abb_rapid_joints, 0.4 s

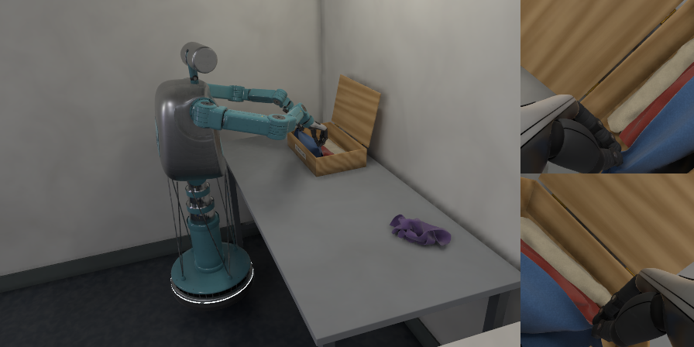R joints 83 27 -86 83 42 -66 66, 627 -120 122, 4 0 -100, 100 0 4, 0, tips 16 41 125, 22 51 126, 6 48 125. L joints 75 27 -75 83 38 -70 59, 627 128 123, 3 0 -100, -100 0 -3, 0, tips 16 -40 125, 20 -51 125, 6 -48 125. Torso joints 310. Base. Camera -161 -1959 963, 22 87 -44, 95 -28 -8
T_ROB_R: MoveAbsJ [82.8,26.6,-86.4,82.9,42.4,-66.3,65.6], vmax, fine, tool0;
T_ROB_R: g_MoveTo 0.0;
T_ROB_R: Set_thumb [16.2,41.1,125.0];
T_ROB_R: Set_index [21.7,50.9,125.9];
T_ROB_R: Set_middle [6.3,48.2,124.7];
T_ROB_L: MoveAbsJ [75.3,26.6,-74.8,83.2,37.7,-70.1,58.5], vmax, fine, tool0;
T_ROB_L: g_MoveTo 0.0;
T_ROB_L: Set_thumb [15.7,-40.1,124.9];
T_ROB_L: Set_index [20.5,-50.7,125.5];
T_ROB_L: Set_middle [6.5,-47.7,125.1];
Set_torso [310.4];
Set_base [0.0,0.0,0.0];

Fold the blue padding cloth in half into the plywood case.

T_ROB_R: MoveAbsJ [80.0,20.6,-86.5,68.1,41.8,-57.9,60.5], vmax, fine, tool0;
T_ROB_R: g_MoveTo 0.4;
T_ROB_R: Set_thumb [18.9,71.6,110.5];
T_ROB_R: Set_index [18.9,30.3,116.0];
T_ROB_R: Set_middle [5.2,39.9,120.1];
T_ROB_L: MoveAbsJ [73.7,20.9,-75.1,68.4,36.4,-60.9,54.1], vmax, fine, tool0;
T_ROB_L: g_MoveTo 0.4;
T_ROB_L: Set_thumb [19.3,-70.1,110.4];
T_ROB_L: Set_index [19.3,-32.4,116.6];
T_ROB_L: Set_middle [5.0,-38.8,119.9];
